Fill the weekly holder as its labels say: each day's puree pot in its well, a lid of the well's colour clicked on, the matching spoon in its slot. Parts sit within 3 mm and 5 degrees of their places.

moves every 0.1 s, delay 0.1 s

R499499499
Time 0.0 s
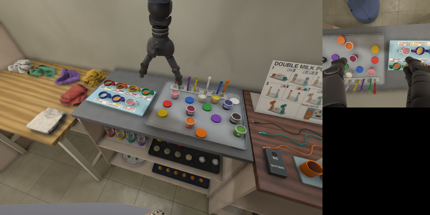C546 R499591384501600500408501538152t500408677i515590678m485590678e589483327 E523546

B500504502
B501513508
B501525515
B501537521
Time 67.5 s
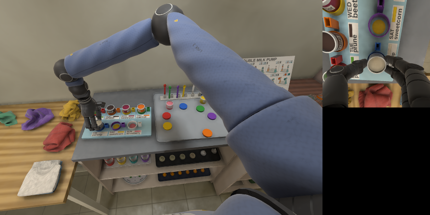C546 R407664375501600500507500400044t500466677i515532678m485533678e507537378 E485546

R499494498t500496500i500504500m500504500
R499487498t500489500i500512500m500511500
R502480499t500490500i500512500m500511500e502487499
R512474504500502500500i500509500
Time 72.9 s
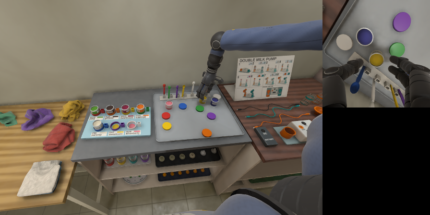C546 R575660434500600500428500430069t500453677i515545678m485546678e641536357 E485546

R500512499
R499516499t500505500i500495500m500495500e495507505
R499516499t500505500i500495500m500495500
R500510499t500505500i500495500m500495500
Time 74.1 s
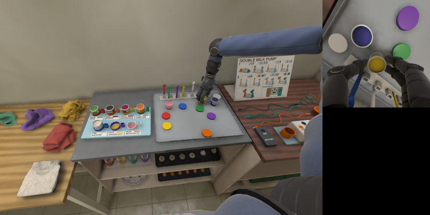C546 R575668435500600500428500430043t500467677i515532679m485533679e640539358 E485546

R499497499t500512496i500492497m500489497
R499489499t500513496i500491497m500489497
R498478498m500489497
R495467497500499500500i500491498
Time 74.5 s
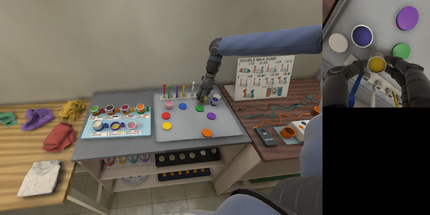C546 R575667434500600500428500430041t500468676i515531678m485532678e640538358 E485546

R490461495500497500500e498484499
R475464490500494500500e493485503
R461473484500492500500e485487509
R452484481499491500500
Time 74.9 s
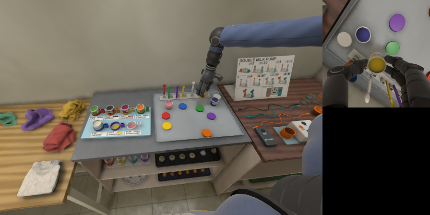C546 R569653432500600501432500427041t500468676i515531678m485532678e640532357 E485546

R449491479499491500500
R449496479500492500500
R448497479500492500500e474497517
R449498478499492500500e470495518
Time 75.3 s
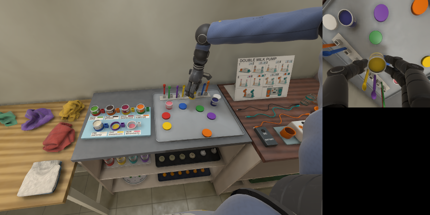C546 R549648424500600501442501419041t500468676i515531678m485532678e631529363 E485546

R447498478499491500500e469497518
R448499479500491501500e469500517
R449498479500492501500e469499516
R449497479500492501500e466499516
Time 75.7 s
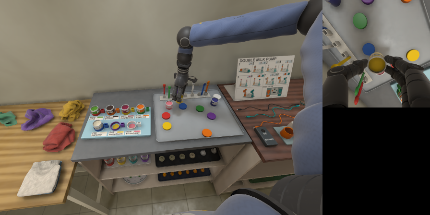C546 R527649415501600500453500412041t500468676i515531678m485532678e618527370 E485546

R448498478500491500500e464500516
R449499479500491500500e463500515
R448498479500492501500e461501514
R448498478500492501500e460501513
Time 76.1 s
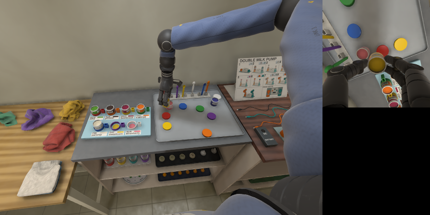C546 R505649406501600500465501406041t500468676i515531678m485532678e601525377 E485546

R449498478500491500500e458501512
R448498478500491500500e456501511
R448498478499492501500e455501509
R449498479499492501500
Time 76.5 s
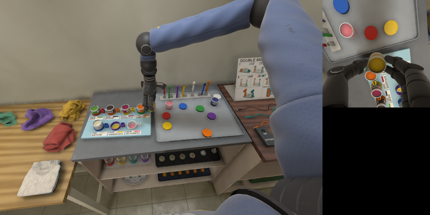C546 R483648397501600501477501403041t500468676i515531678m485532678e582524383 E485546

R449498479500491500500
R449498479500491500500
R449499479500492501500e455503503
R450500479501492501500e455502501
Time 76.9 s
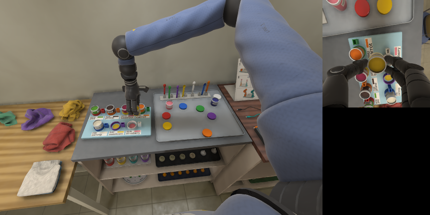C546 R461648388501600500490500400041t500468676i515531678m485532678e561524385 E485546

R451501479501492501500e453503499
R456504481500493500500e456505498
R464506485500494500500
R473509488500495501500
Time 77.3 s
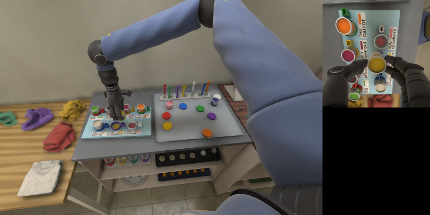C546 R440650380501600500502500400041t500468676i515531678m485532678e541525385 E485546

R482511491500497501500
R490509495
R496507498
R498504498
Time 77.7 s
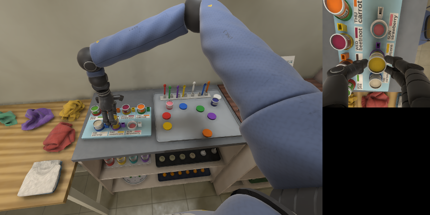C546 R432655376500600500507500400041t500468676i515531678m485532678e532529384 E485546

hold
hold
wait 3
R500499498
hold
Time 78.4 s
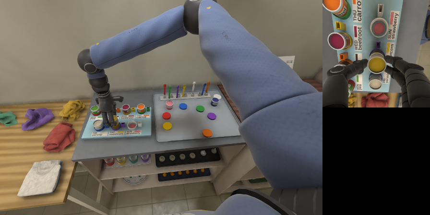C546 R432656376500600500506500400041t500468676i515531678m485532678e532530384 E485546

hold
R500498499
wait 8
R499503498
R499507498
R500507498
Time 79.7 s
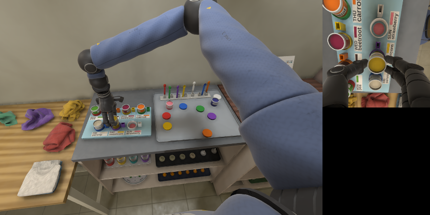C546 R432657376500600500506500400041t500468676i515531678m485532678e532530384 E485546

R500505498
R499506499
R499508499
R499508499
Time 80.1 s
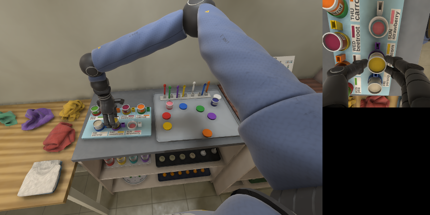C546 R432660376500600500506500400041t500468676i515531678m485532678e531533385 E485546

R500508499
R500506498
R500503498
R499500499
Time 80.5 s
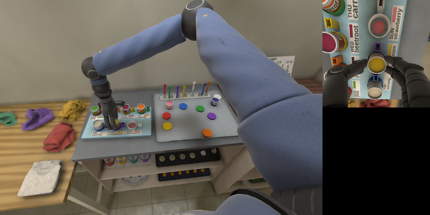C546 R432664376500600500506500400041t500468676i515531678m485532678e531536385 E485546

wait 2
Rt500509498i500493499m500492499
Rt500503499i500498499m500497499
Rt500499500i500501500m500501500
R500498499t500498500i500502500m500502500
R500497499t500497500i500503500m500503500
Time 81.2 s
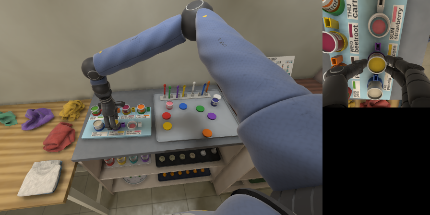C546 R432665376500600500506500400043t500466676i515532678m485533678e531536385 E485546

R499494499t500496500i500504500m500504500
R499487498t500488500i500512500m500511500e501491499
R502480499500499500500
R513478506500497500500
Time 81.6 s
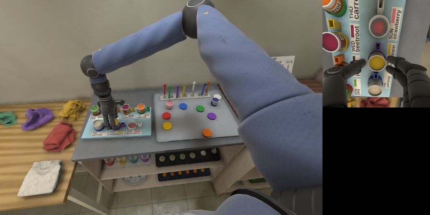C546 R432661376500600500507500400059t500458677i515540678m485540678e531534385 E485546

R526479513500495500500
R538485520500494500500
R545491523500493499500t500499500i500501500e542490502
R547494524500493499500e543490500
